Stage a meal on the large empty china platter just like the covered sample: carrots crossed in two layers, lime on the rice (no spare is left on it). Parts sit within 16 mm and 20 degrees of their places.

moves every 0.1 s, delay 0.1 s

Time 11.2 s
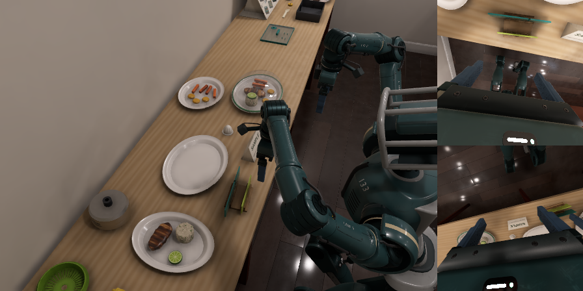C544 R587681493500600500462500407110e646655530 L537707442499600500538500592110e547665369

hold
R500498500 L500498500
R500492500e500492500 L500492500e500492500
R500483500e500483500 L500483500e500483500
R500476500e500477500 L500476500e500477500
R500473500e499476499 L500472500e501476501
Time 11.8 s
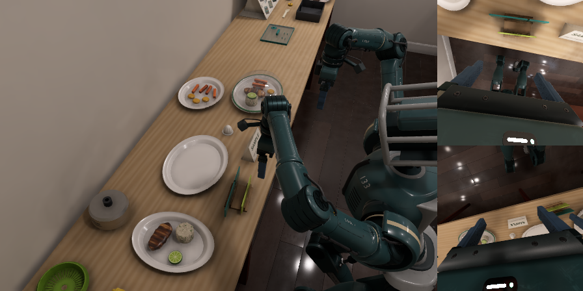C544 R587675493499600500462500407110e646649530 L536700442499600500538500592110e547659369

R500474500e499477499 L500474500e501477501
R500479500e500479500 L500479500e500479500
R500481500e500479500 L500481500e500480500
R500480500e500479500 L500480500e500479500
R500479500e500479500 L500480500e500479500
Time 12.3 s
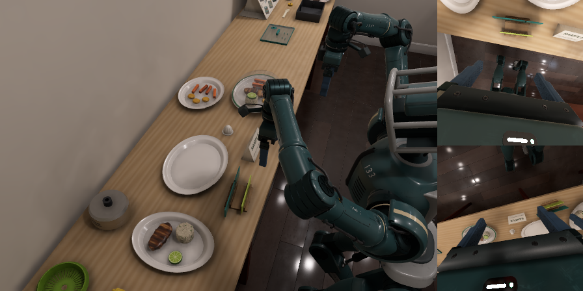C544 R587663493500600500462500407110e645638530 L536688442499600500538500592110e548648369

R500482500e501480501 L500483500e499480499
R500490500e501485502 L500490500e498485499
hold
hold
hold
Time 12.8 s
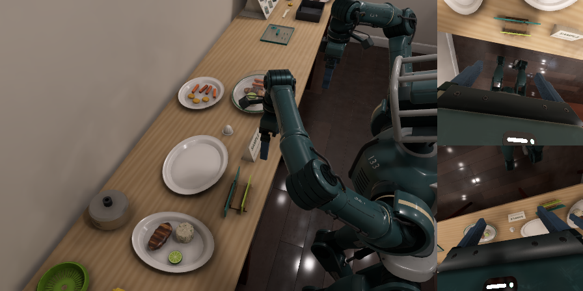C544 R587658493500600500462500407110e646632530 L536683442499600500538500592110e547642369

hold
hold
B501500503
B504500511
B508500523
B512500535
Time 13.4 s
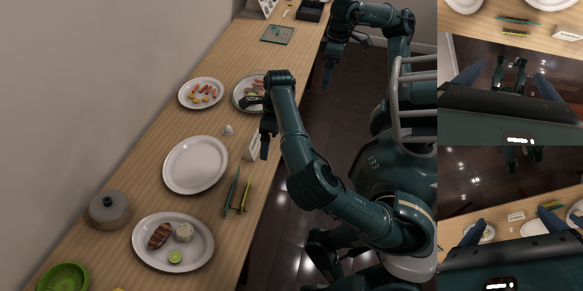C544 R585658493499600500464500407110e641632531 L535683441499600500536500593110e548642367

B515500546
B519500556
B522501565
B524501572
B525501576
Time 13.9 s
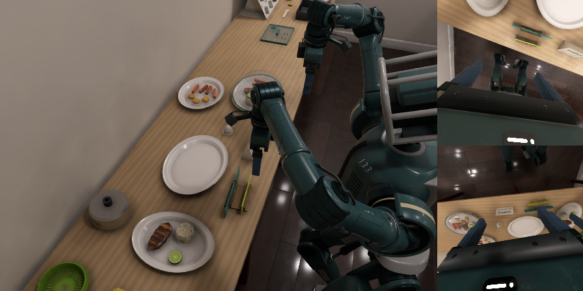C544 R563658484499600500483500401110e608632532 L525683423499600500517500599110e552642352

B526501578
B526501578
B526501578
B525501575
B524501570
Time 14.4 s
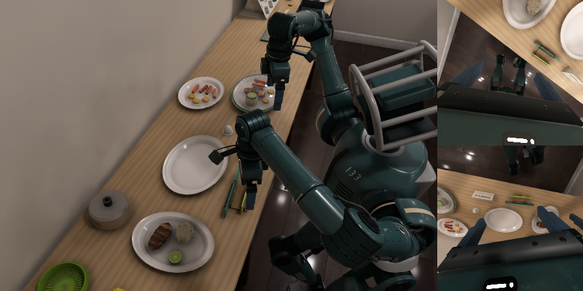C544 R536658463500600500512500401110e565631522 L517683394499600500488500599110e563642333

B521501562
B518500554
B514500543
B511500533
B507500520
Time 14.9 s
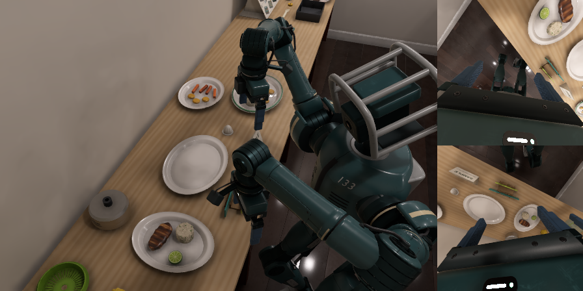C544 R521658444500600500532500405110e540631510 L516683373499600500469500595110e572642324

B503500509
hold
hold
hold
hold
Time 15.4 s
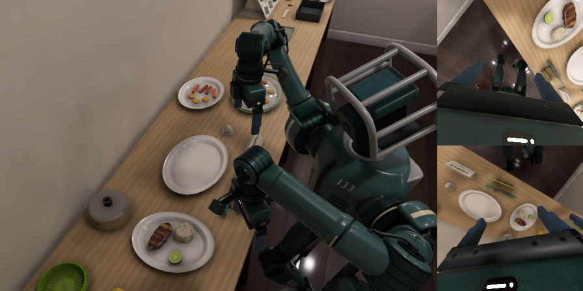C544 R519658442500600500534500406110e538631508 L516683370499600500466500594110e573642323

R500500500500519500460e500500500
R500500500500539500460
R500500500500547500460e501499500
R500500500500546500500e499501500
R500500500500539500500e498502500
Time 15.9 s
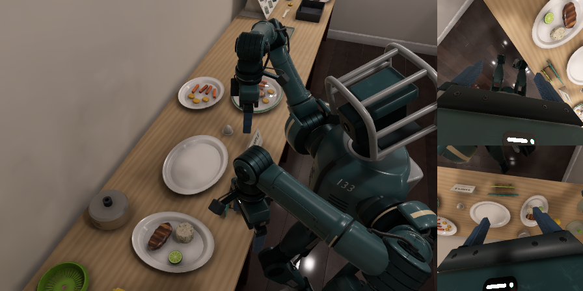C544 R519658441500600500482500402083e538631508 L516683370499600500466500594110e573642323

R498501500500530500500
R491507496500518500500
R481515491500510500500
R472524486500510500500
R466529484500515500500e487501485
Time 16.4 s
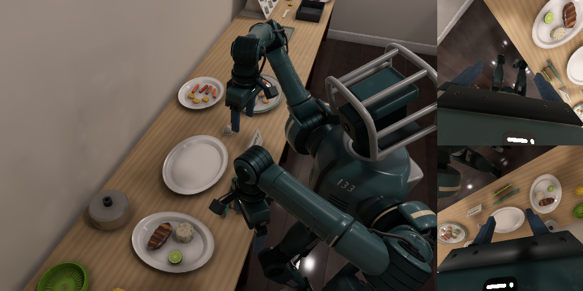C544 R514662439500600500444500417065e535632506 L516683370499600500466500594110e573642323

R464531483500517500500e487500482
R465530483500518501500e483503482
R465532483500519501500e476511482
R465533483500519500500e476513482
R465533483500518500500e480510480
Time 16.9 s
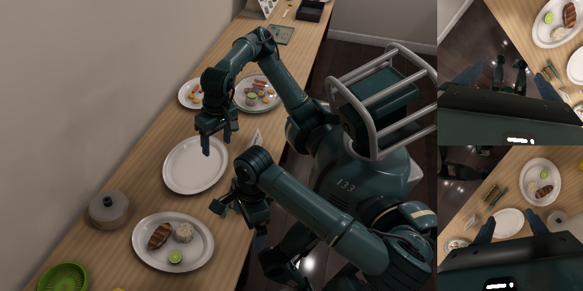C544 R495678430500600500420500440065e525635496 L516683370499600500466500594110e573642323

R466533484500518501500
R467534484500518501500
R468534484500519500500e478519480
R468535485500519500500
R469537485499518501500
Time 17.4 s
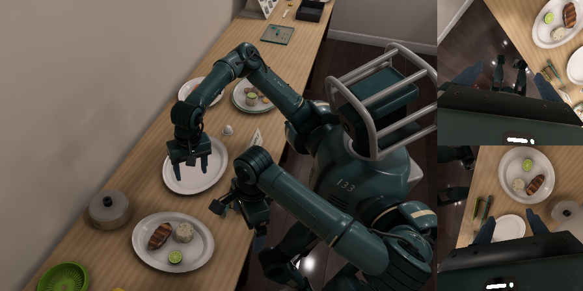C544 R477696421501600500404501470065e514643483 L516683370499600500466500594110e573641323

R471538485500518501500e481524480
R472539486500519501500e481527479
R472541487500519500500
R474541488500518501500e485528480
R478542488500518501500e485532483
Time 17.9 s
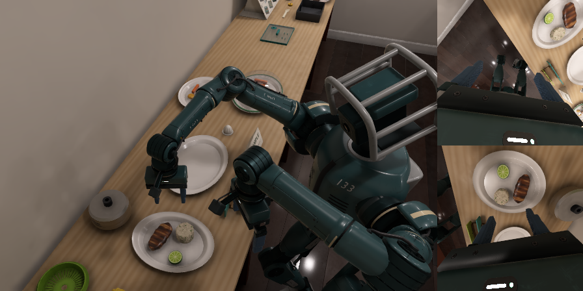C544 R462717413501600501400501505065e505657472 L516683370499600500466500594110e573642323

R480544490499518501500e488530483
R484546492499517500500
R488544494500514501500
R494537497500508501500
R497527499e494519498
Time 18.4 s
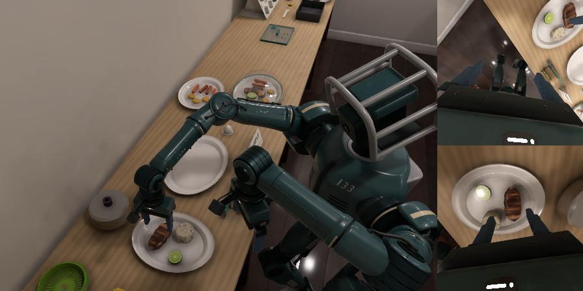C544 R453740408500600500406500533065e500671464 L516683370499600500466500594110e573642323

R499515500e496513502
hold
R500500500500500500500
hold
hold
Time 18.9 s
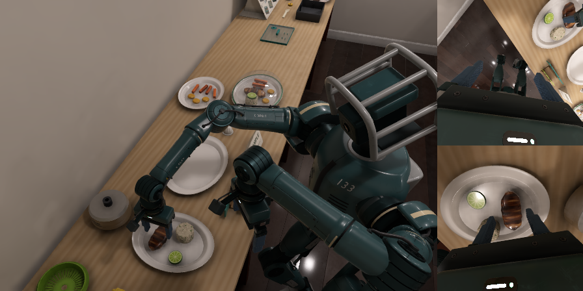C544 R452746408500600500406500534065e499675464 L516683370499600500466500594110e573642323

R500505500500501500500
R500512501500502500500
R499520501
R499524501
R500519500
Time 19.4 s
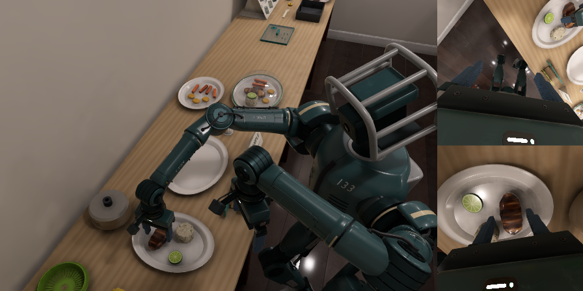C544 R452753409500600500407500536065e499679464 L516683370499600500466500594110e573642323

R500510500
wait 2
R500500500
hold
R500500500500500500480
hold
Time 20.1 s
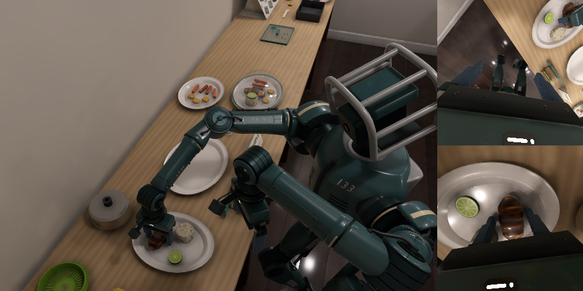C544 R452756409500600500407500536065e498680464 L516683370499600500466500594110e573642323

hold
hold
hold
hold
R500498500
R500486501
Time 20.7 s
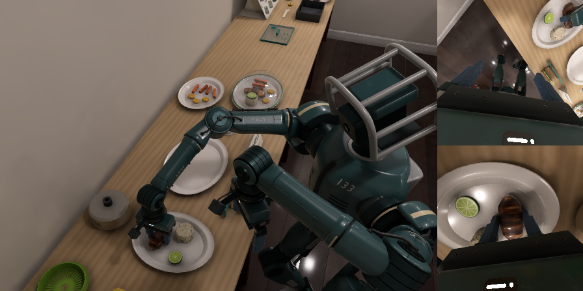C544 R452756409500600500407500536048e498680464 L516683370499600500466500594110e573642323

R501473504500501500500
R504465514500507500500
R506465525500513500500
R508472534500517500500
R509481538500519500500
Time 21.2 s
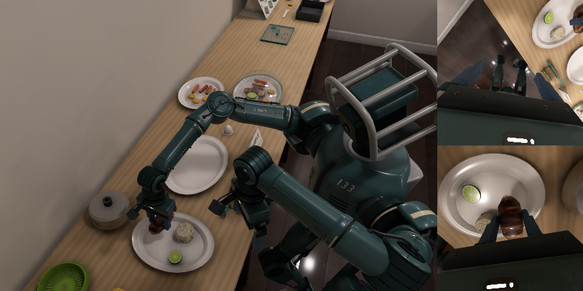C544 R454740418500600500414500551048e500669475 L516683370499600500466500594110e573642323

R510488540500520500500e507491544
R510492540500520500500e508495542
R510494541500519500500e510496541
R510496541500519499500e511501541
R510497541500520499500e512504540
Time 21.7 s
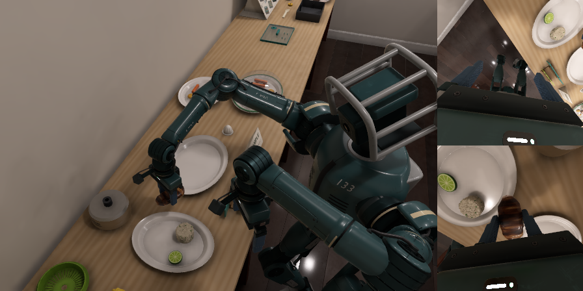C544 R459736440500600499437500578048e505666498 L516683370499600500466500594110e573642323

R510499541500520500500e514507539
R510499541500520500500e516510539
R511500542501520500500
R510499541501519500500
R510500541500519499500e520514534
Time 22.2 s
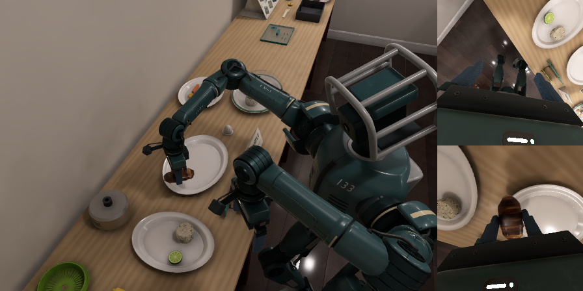C544 R465736462499600500470500595048e513670518 L516683370499600500466500594110e573642323

R510501541500520499500e521518533
R510503542500520500500e523515530
R510505541501519500500
R510509540501519500500
R509516537500519500500e522521522
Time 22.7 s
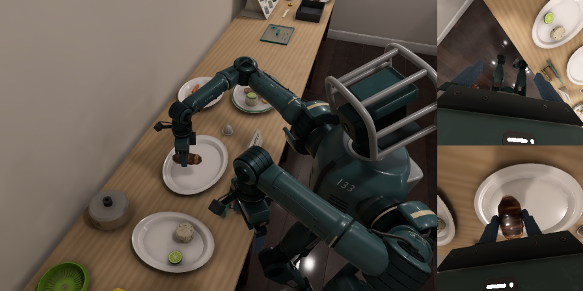C544 R470738484500600500506500600048e525679534 L516683370499600500466500594110e573642323

R508523533500517500500
R506526523500512499500
R503524511
R501515503501501500500
R500505501
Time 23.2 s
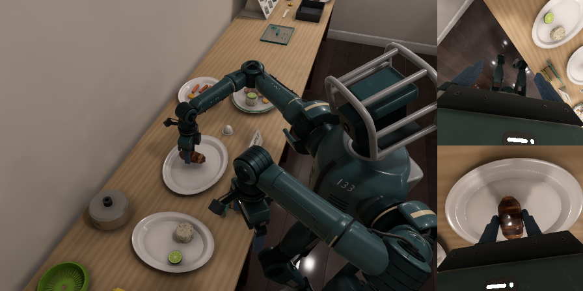C544 R472750494500600500523500597048e531685540 L516683370499600500466500594110e573642323

hold
hold
R500509498
R500517498
R500516499
R499509499
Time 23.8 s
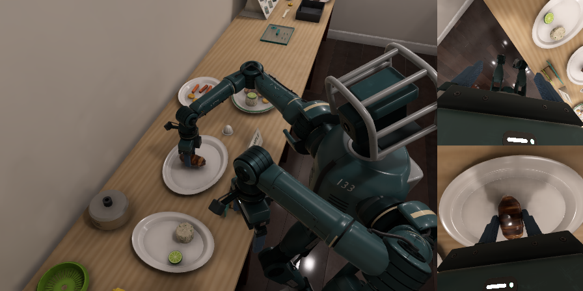C544 R472754494500600500523500597048e530686539 L516683370499600500466500594110e573642323

hold
hold
hold
R500500500499500500521
hold
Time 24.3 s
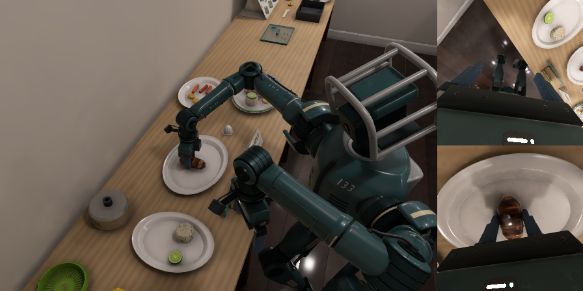C544 R472756494500600500523500597049e530686539 L516683370499600500466500594110e573642323

hold
hold
hold
hold
R500493500
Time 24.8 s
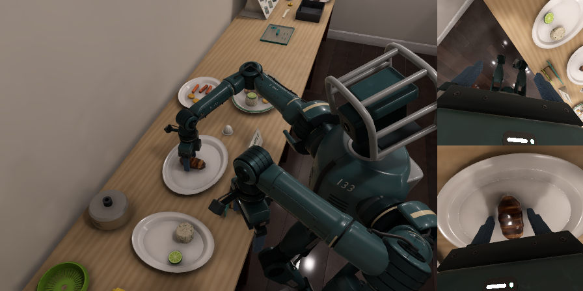C544 R472756494500600499523501597069e530686539 L516683370499600500466500594110e573642323

R500480499
R500470490
R500467476
R499470462
R499479453500499500500
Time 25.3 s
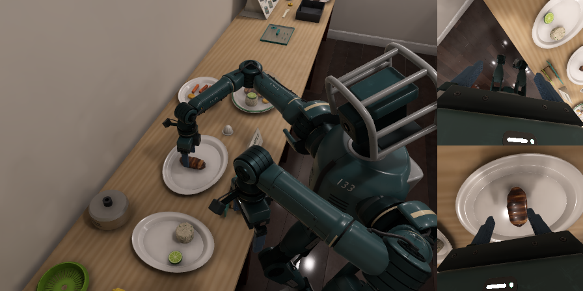C544 R472742485500600499523501597069e527682536 L516683370499600500466500594110e573642323

R500487447
R500493446
R500496445
R500498445
R500499445
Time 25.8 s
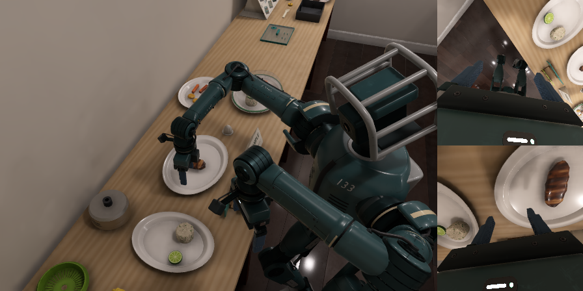C544 R472738456500600500522500597069e512676519 L516683370499600500466500594110e573641323

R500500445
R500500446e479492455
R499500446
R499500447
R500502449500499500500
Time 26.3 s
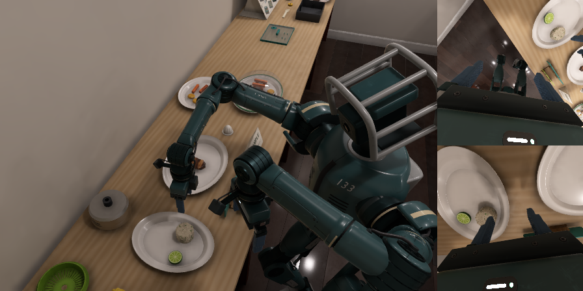C544 R472738427500600500522500597069e502673495 L516683370499600500466500594110e573642323

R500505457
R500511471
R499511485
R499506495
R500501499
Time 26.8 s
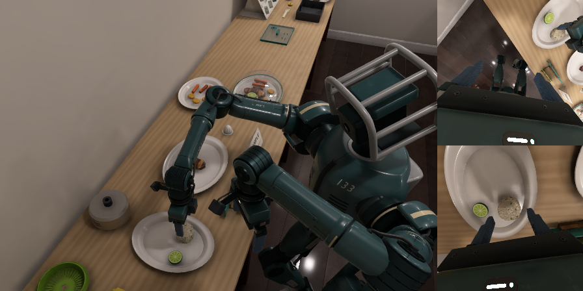C544 R472741413500600500522500598069e499675482 L516683370499600500466500594110e573642323

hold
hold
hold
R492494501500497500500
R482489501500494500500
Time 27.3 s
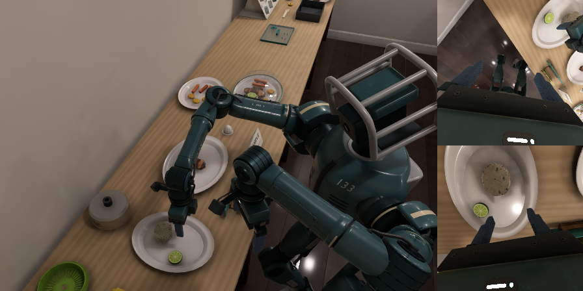C544 R471741413500600500520500598069e499675482 L516683370499600500466500594110e573642323

R470492501500490500500
R464500501500489500500
R470508501500491500500
R481512501500495501500
R492509501500498501500
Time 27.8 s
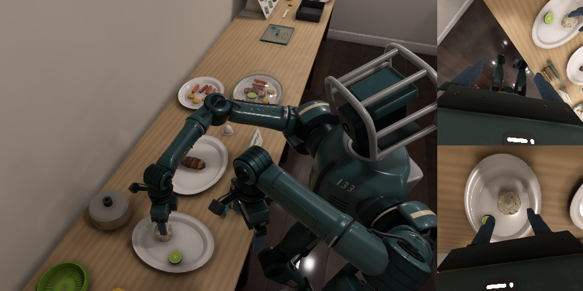C544 R457741414500600500505500600069e498678476 L516683370499600500466500594110e573642323

hold
R500500499
hold
R500501500
R498506500
R496512500
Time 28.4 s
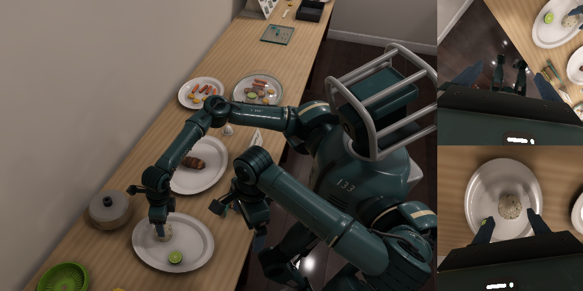C544 R456742414500600500504500600069e498679476 L516683370499600500466500594110e573642323

R497517499
R499519500
R500520500
R500520500
R500515500
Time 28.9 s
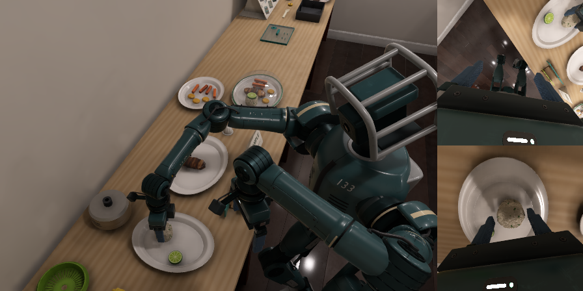C544 R455752413500600500505500600069e497684474 L516683370499600500466500594110e573642323

R500509500
hold
hold
hold
R500500500500500500483
hold
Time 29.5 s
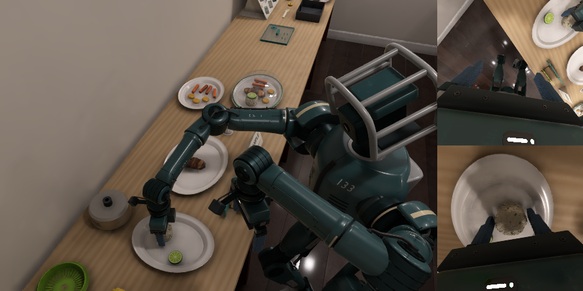C544 R455755413500600500505500600069e497686474 L516683370499600500466500594110e573642323

hold
hold
hold
hold
R500494500
R500482501
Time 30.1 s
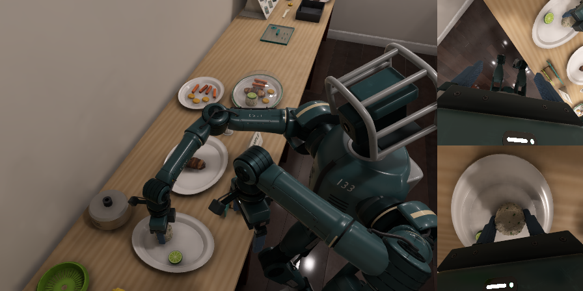C544 R455755413500600500505500600055e497685474 L516683370499600500466500594110e573642323

R502473510500499500500e502481511
R506472524500497500500e503480525
R509477538500494499500
R511485546500492499500
R512492549500492500500
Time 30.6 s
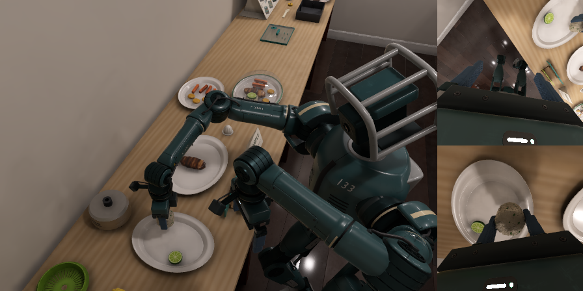C544 R458743425500600500498500600055e499677490 L516683370499600500466500594110e573642323

R513496549500492500500
R513498549500492499500
R512499549501492499500
R512500550501492500500
R512500549500491500500
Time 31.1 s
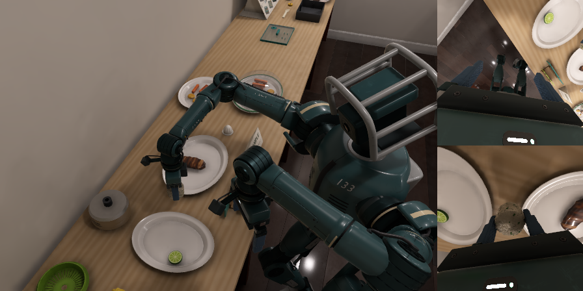C544 R464741452500600500483500599055e509678515 L516683370499600500466500594110e573642323

R512501548500492499500
R512505546501492499500
R509510536501494500500
R506514522500497500500e513504514
R503513511
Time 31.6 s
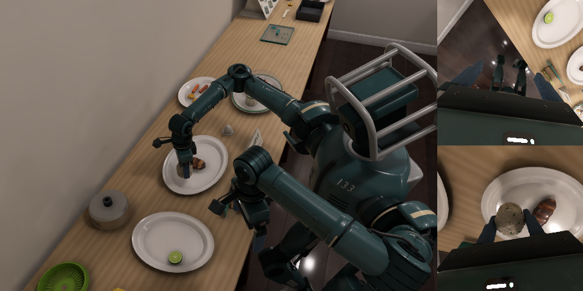C544 R470745474500600500471500596055e520682530 L516683370499600500466500594110e573642323

R501506503
hold
hold
R500500500
R499500501
R498501502
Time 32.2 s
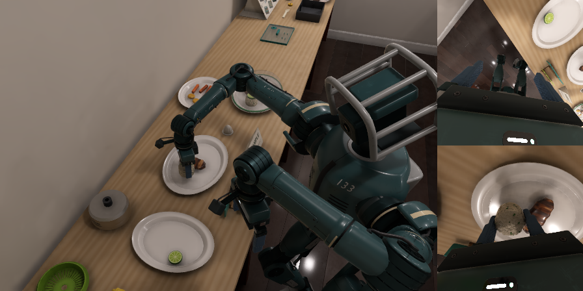C544 R470747476500600500470500595055e520683530 L516683370499600500466500594110e573642323

R498504502
R499510501
R500514500
R501515500
R501512500
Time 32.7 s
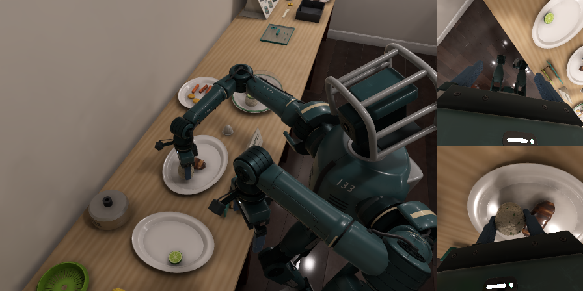C544 R469752476500600500470500596055e520684530 L516683370499600500466500594110e573642323

R500508500
R500505500
hold
hold
hold
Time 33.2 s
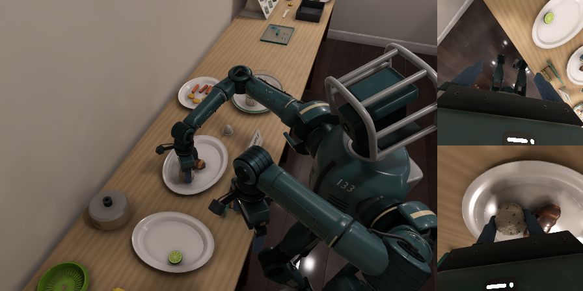C544 R469755476500600500470500596055e520685530 L516683370499600500466500594110e573642323

R500500500500500500511
hold
hold
hold
R500494500
R500482500
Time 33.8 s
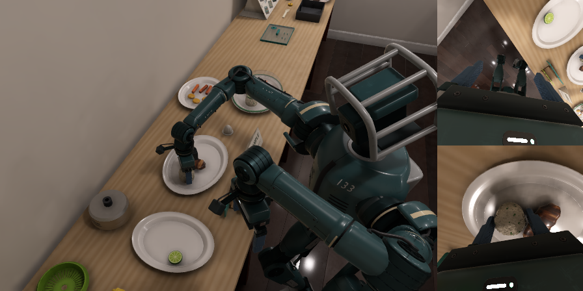C544 R469755477500600500470500596066e520685530 L516683370499600500466500594110e573642323

R499469502500501500500
R499460505500503500500
R497456512500506500500
R496459523500509500500
R495465532500511500500
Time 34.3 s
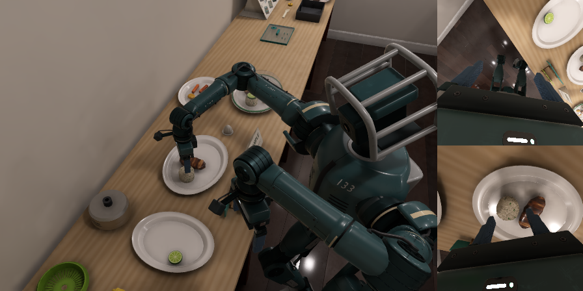C544 R469737480500600500476500597066e524681533 L516683370499600500466500594110e573642323

R494474538501511500500
R494483536501508500500e512498509
R495491529500506500500
R497495518
hold
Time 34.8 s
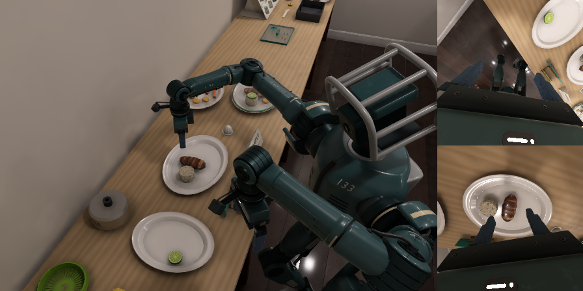C544 R466726497500600499492501600066e529681538 L516683370499600500466500594110e573642323

R500500502501500500500
R500500500
hold
B499499500
B496496500
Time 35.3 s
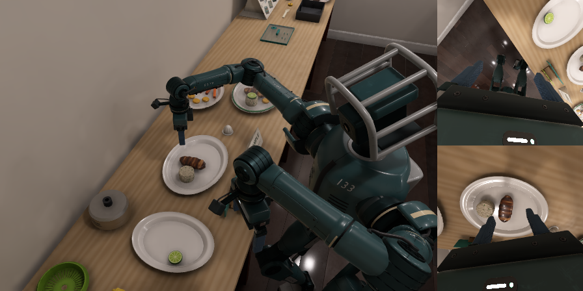C544 R466726498500600500492500600066e529681538 L516683370499600500466500594110e573642323

B492491500
B488485500
B484481500
B480477500
B477473500
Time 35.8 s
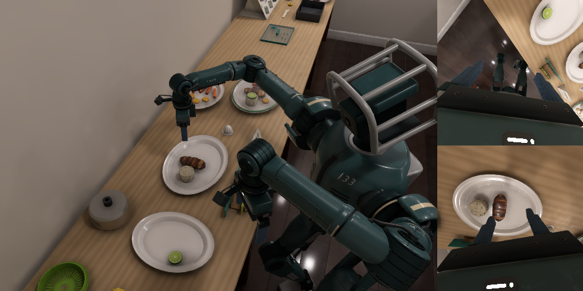C544 R469726507500600500492500600066e533681548 L519683378499600500466500594110e577642333

B475469500
B473467500
B471465500
B469464500
B468463500
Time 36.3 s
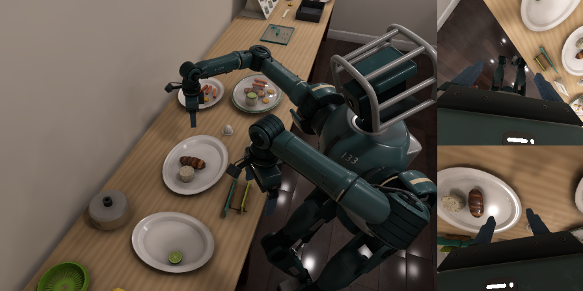C544 R477726528500600500492500600066e541681569 L527683399499600500466500594110e585642355

B468462500
B469462500
B469463500
B471465500
B473468500
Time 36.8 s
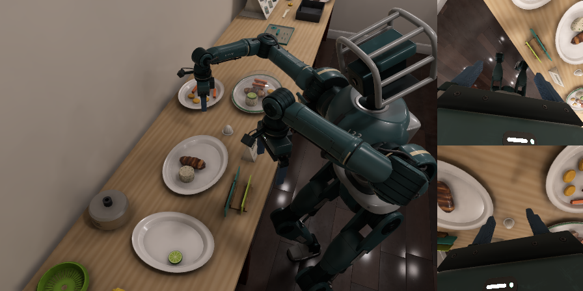C544 R486726552500600500492500600066e550681594 L536683424499600500466500594110e594642379

B475471501
B478474501
B481477500
B485482499
B489487500
